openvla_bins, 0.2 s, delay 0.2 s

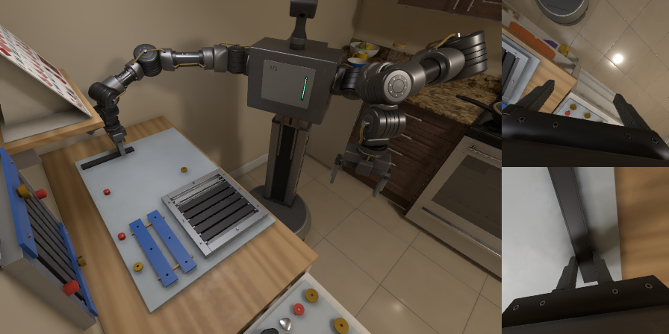R -608 -78 1164, -4 75 66, -65 -53 55, 29. L 297 53 717, -4 75 66, 91 30 -28, 110. Base. Camera 1621, 4 -75 -66

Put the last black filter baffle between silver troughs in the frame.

132 116 115 128 128 128 47 128 128 128 128 128 128 255 128 128 128
